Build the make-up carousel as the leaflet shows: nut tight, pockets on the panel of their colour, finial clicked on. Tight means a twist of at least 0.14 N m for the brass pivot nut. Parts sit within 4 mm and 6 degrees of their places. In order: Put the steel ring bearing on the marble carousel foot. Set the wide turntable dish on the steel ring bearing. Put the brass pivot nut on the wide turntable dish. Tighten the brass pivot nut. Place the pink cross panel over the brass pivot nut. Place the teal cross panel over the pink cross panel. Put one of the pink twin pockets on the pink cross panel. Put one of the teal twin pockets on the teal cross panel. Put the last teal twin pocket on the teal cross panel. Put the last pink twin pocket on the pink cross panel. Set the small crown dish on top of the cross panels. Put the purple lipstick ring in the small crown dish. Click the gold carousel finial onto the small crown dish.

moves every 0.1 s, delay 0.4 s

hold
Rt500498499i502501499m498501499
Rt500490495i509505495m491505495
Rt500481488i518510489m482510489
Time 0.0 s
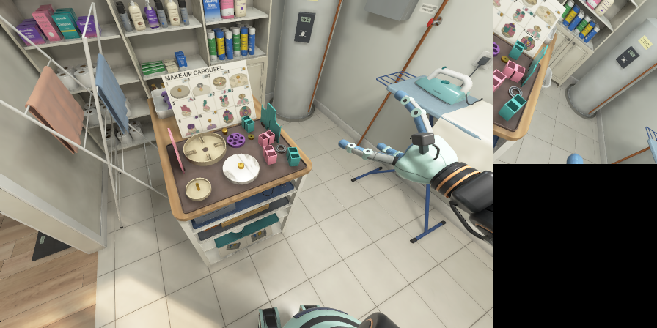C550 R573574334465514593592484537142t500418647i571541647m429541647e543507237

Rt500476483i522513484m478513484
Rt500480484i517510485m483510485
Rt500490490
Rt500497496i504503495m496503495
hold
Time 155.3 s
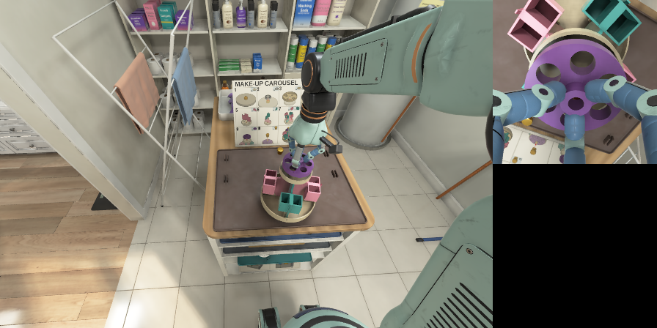C550 R539610342501600497400501500019t500483645i516508645m485509645e549512265

hold
hold
Rt500509495i488492493m511494494
Rt500503498i496497498m504498498
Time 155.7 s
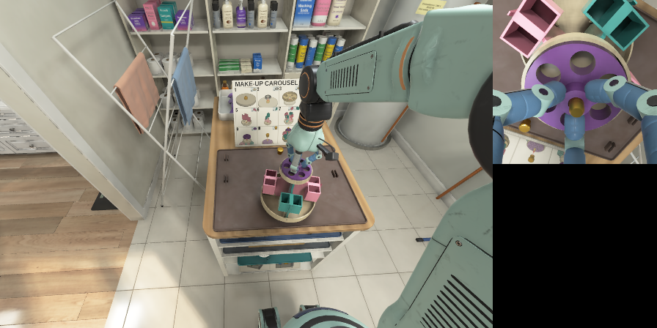C550 R539614342501600498400501500019t500483645i516508645m485509645e549512266

Rt500499500i501501500m499501500
Rt500497500i502502500m497502500
Rt500495500i504503500m496502500
Ri503502500
Rt500496500
Rt500497501i502501501m497502501
R500498500t500497501i502502501
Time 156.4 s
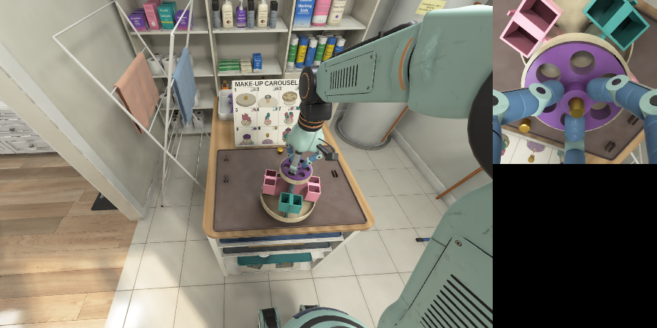C550 R539614342501600498400501500025t500480645i519510645m482510645e549512266

R500488500t500497501m497502501
R499477501501500500500
R492469509505500500500i501501501m498501501
R484470521510499501500t500499501i502501501m498501501
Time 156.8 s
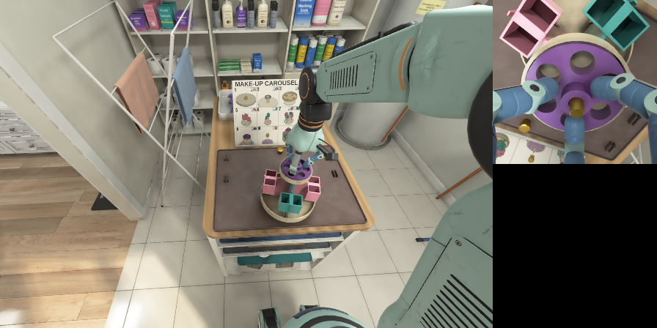C550 R539614342501600498400501500033t500475646i521512646m479512645e549512266

R480490535519497502500
R480514545526495502500t500498500
R485530548524492500500i501501500m499501500
R491537548520490498500t500498500i502501500m498501500
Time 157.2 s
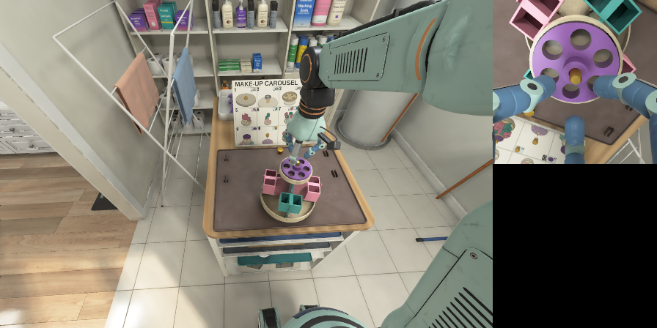C550 R535602347500600506400500499037t500473646i523513647m477513646e549511262

R496540547512488497500
R500543546504487496500t500498500i502501500m498501500
R505544546496488495500
R508544546489489494500t500498500m499501500
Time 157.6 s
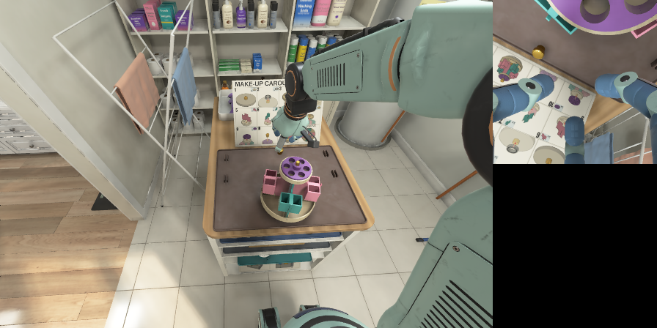C550 R528612368497593538401502488041t500471646i524514647m475514647e547514269

R510540542483492495500
R512535537480494497500
R515533534481496498500
R517529532485497498500
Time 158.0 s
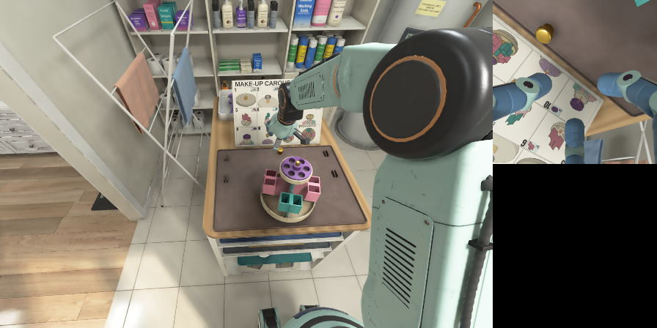C550 R529631388497595531405507469045t500470647i526515647m474515647e544529294

R516526526490498499500
R511523515496500500500
R506517506499500500500
R503508502
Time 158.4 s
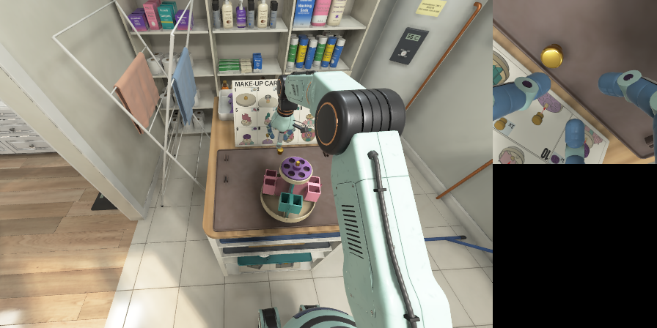C550 R535645403500600503408501462045t500469647i526515647m473515647e544559317

hold
hold
hold
R499507501
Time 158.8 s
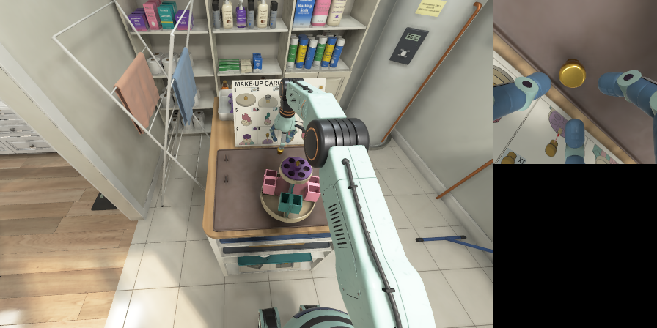C550 R539652406500600498408500461045t500469647i526515647m473515647e546572323

R499515501
R499520501
R500521500
R500517500
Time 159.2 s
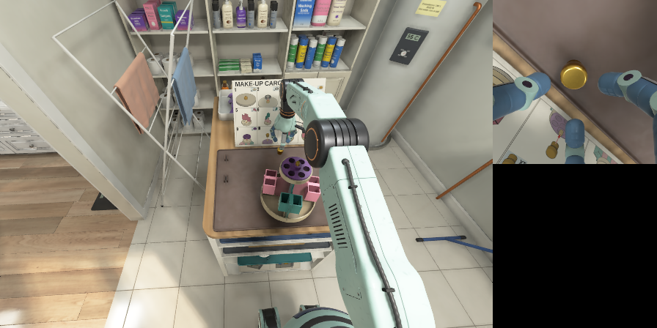C550 R538654407500600499408500461045t500469647i526515647m473515647e546573323

R500512500
R500507500
hold
hold
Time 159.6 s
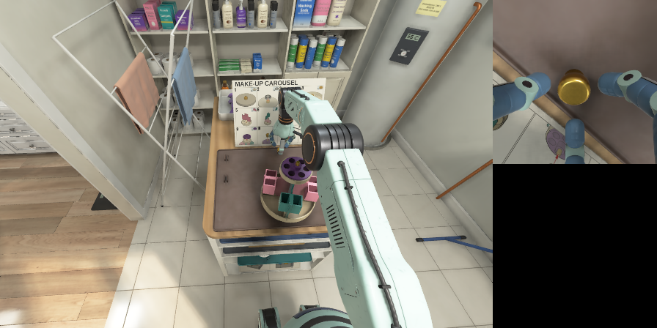C550 R538662407500600499408500461045t500469647i526515647m473515647e546577324

Rt500506500i494497500m505497500
Rt500512500i489494500m511494500
Rt500512500i489494500m511494500
Rt500512500i489493500m511494500
Rt500502499i496497498m504498498
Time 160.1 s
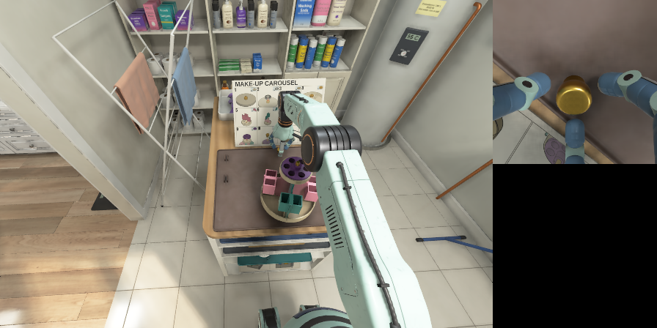C550 R538664407500600499408500461044t500470647i526515647m474515647e546577324

Rt500509494i486492491m512493492
Rt500517490i478487484m520488486
Rt500514493i482489489m516491490
R500500500
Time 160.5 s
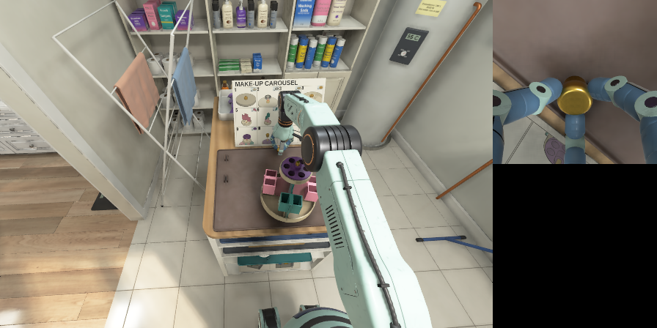C550 R538663407500600499408500461024t500480648i517511649m483510648e546577324

hold
Ri484489490
hold
hold
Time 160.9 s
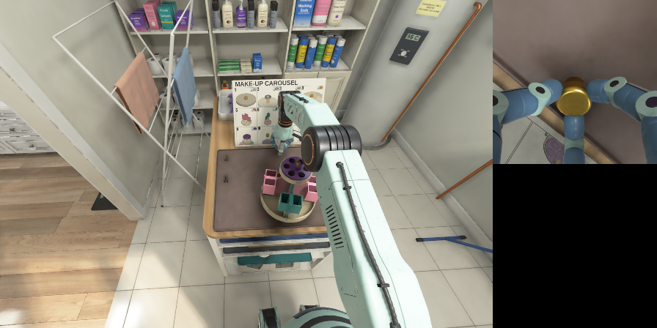C550 R538664407500600499408500461022t500480646i516510646m484509646e546577324

R500488499501501500500
R500476497502501500500
R500468489506500500500
R500464480511499501500
R500459472516500502500t500515493i482488489m517492491
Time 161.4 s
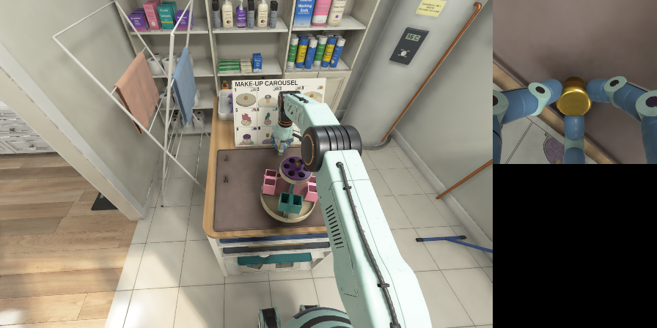C550 R538662407500600500408500462022t500480646i516509646m484509645e546575323

R500461467520500502500t500517491i480487487m519490489
R499461464520500501500t500520490i477485484m522488486
R499458460516500501500i476485484
R499457458510500501500t500516493i481487488m518491490
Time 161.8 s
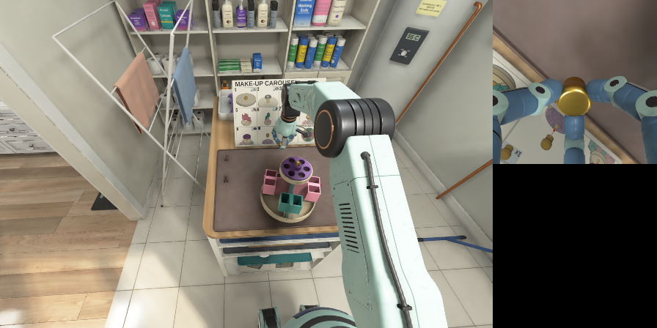C550 R538646400498599516408505462022t500480646i516509646m484509645e547548311

R499456457504500501500t500515493i482488489m517491491
R499456457498500500500t500517491i479486486m520490488
R499458457491500499500t500519490i477485484m522488486
R499461457484500498500t500520490
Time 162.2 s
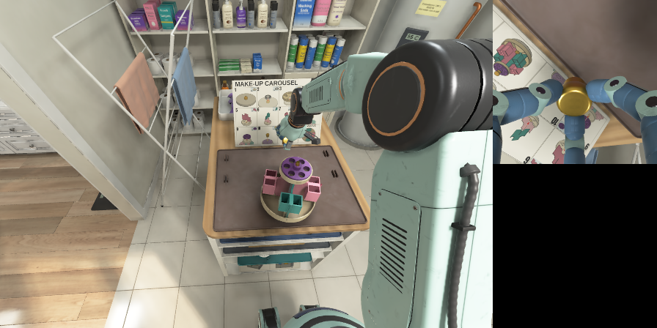C550 R538627383496591541407512464022t500480646i516509646m484509645e548522286

R499461455477500498500
R499467454474500498500
R499479457478500498500
R499492463484500498500
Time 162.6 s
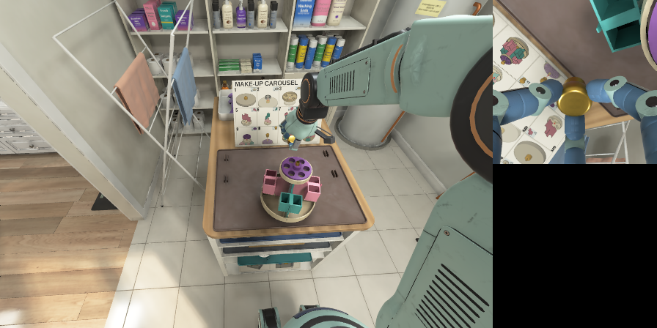C550 R538609364497595532408510463022t500480646i516509646m484509645e550512266

R499507477491499499500
R500514490
R500510497498500500500t500516492i481487487m518491490
Rt500513494i484488490m515492492
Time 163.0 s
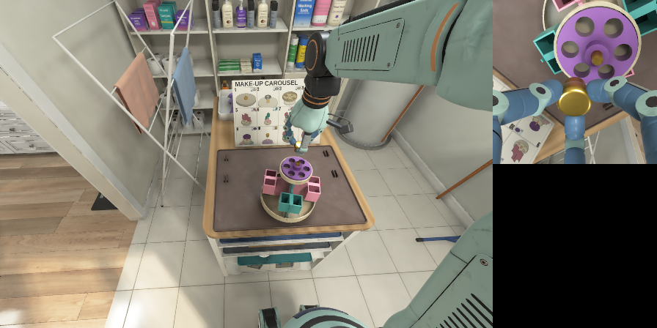C550 R538599344501600504408502462022t500481646i516509646m484509645e550510260

R500500500
hold
hold
R501502501
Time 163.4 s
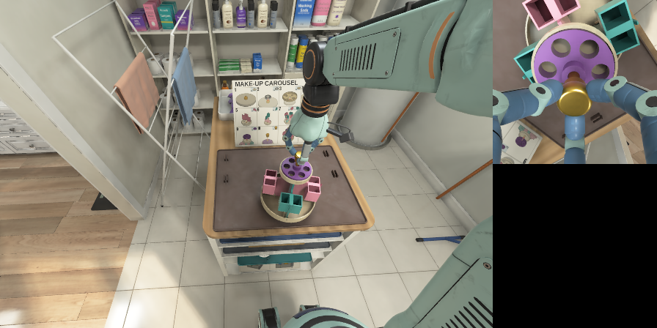C550 R538603341501600500408501461022t500480646i517509646m484509645e550510260

R501505500
R501507500
R500508500
R500509500
R500508500
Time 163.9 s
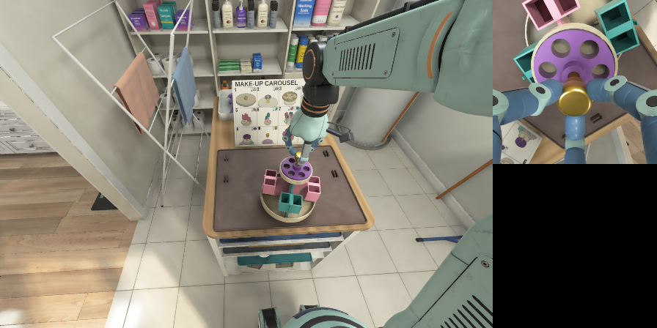C550 R538603342501600500408501461022t500480646i517509646m484509645e550511261

R500507500
R500508500t500515492i481487488m516491491
R500507500t500517491i479486486m519489489
Rt500519490i476485484m521488487
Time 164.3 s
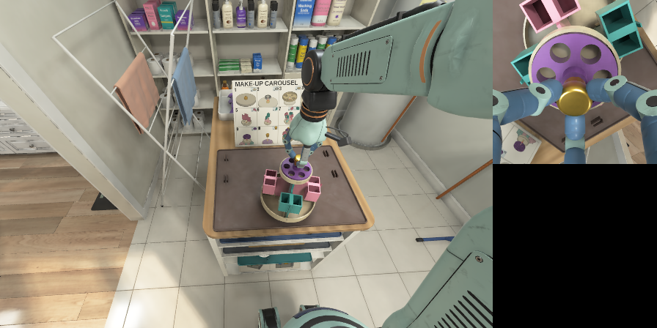C550 R538607342501600500408501461022t500480646i517509646m484509645e550511262

R500503500
R500500500
R500497500
R500495499i477485486m520488488
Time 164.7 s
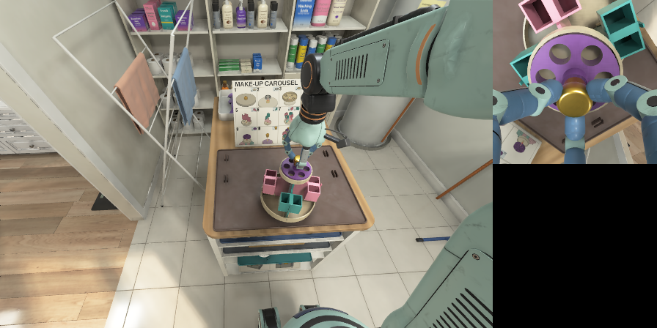C550 R538607342501600500408501461022t500480645i517509645m484509645e550511263

R500495500t500514494i484489491m514492493
hold
Ri483488490
hold
R500500499
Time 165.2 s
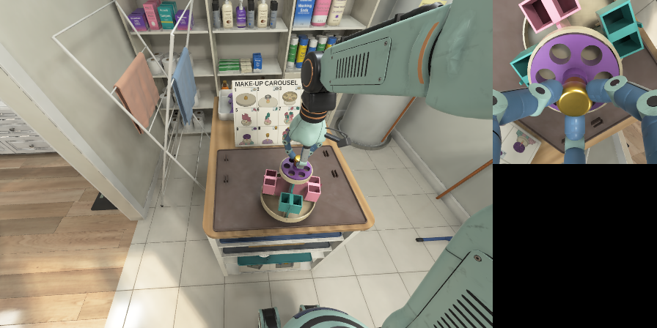C550 R538606341501600500408501461022t500480645i517509646m484509645e550511262

R500502499
R500503500t500509496i489492494m509495495
Rt500502499i497498499m502499499
R500501500t500498500i501501500m499501500
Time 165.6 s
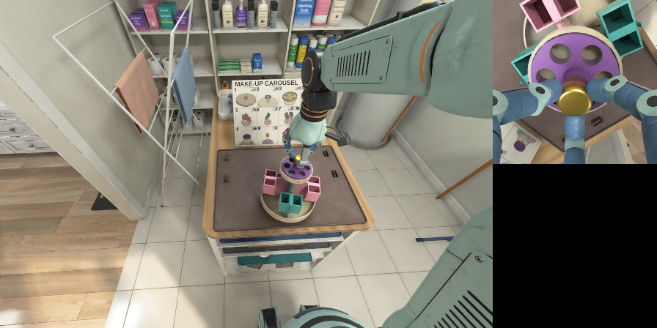C550 R538606342501600500408501461022t500480646i517509646m484509645e550511262

Rt500496500i503502500m497502500
Rt500493500i506504500m494504500
Rt500491500i508505500m491505500
Rt500494501m493504501
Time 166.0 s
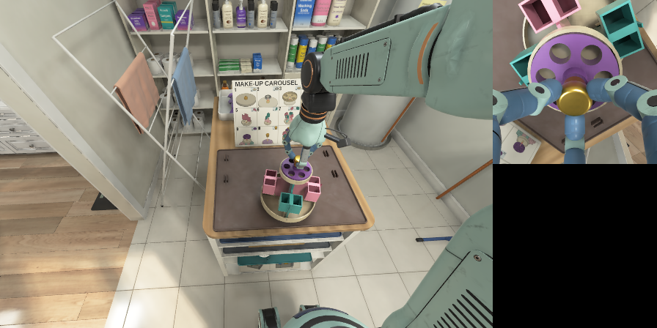C550 R538607342501600500408501461025t500479646i518510646m483510646e550511262

hold
R500496500
R500486500
R503476497502500500500t500498500i502501500m498501500
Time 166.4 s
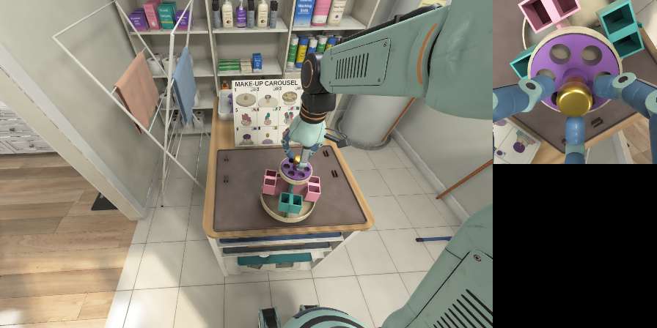C550 R538607342501600500408501461042t500470646i525514646m476514646e550511262

R509469489506500500500
R515468482511500500500t500496500i503502500m496502500
R515473480515500500500
R513479482516500500500t500495500i505503500m495503500
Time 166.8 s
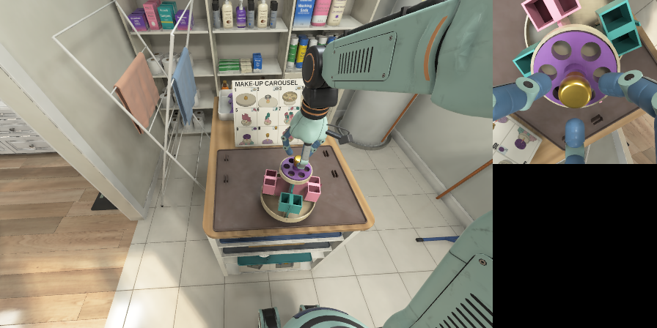C550 R539601341501600501408501461045t500469647i527515646m474515647e550510259

R514480482516500500500
R516481481515500500500
R515486482510500500500
R511492486
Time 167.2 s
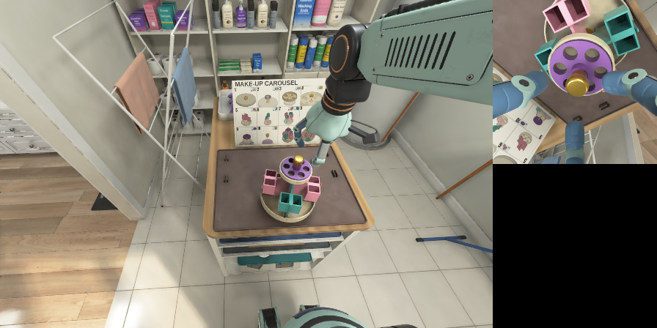C550 R544591335500598519408508462052t500466647i529517646m471517647e552507243

R506496494
R502499500500500500500
hold
hold
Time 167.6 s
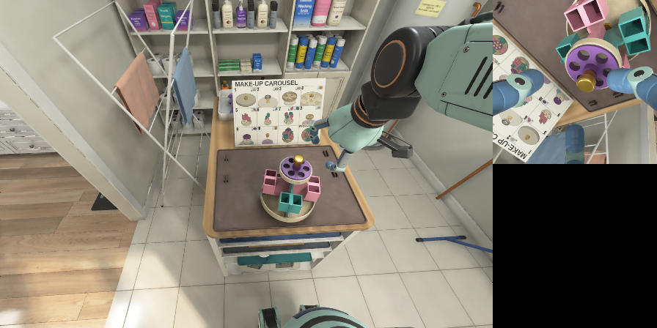C550 R551583327500593537408514464059t500463647i533519646m468519647e553507220

hold
hold
hold
hold
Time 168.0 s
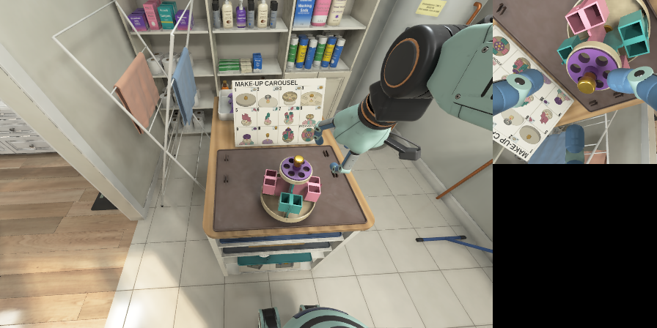C550 R551583327500593537408514464059t500463647i533519646m467519647e552507219

hold
hold
hold
hold
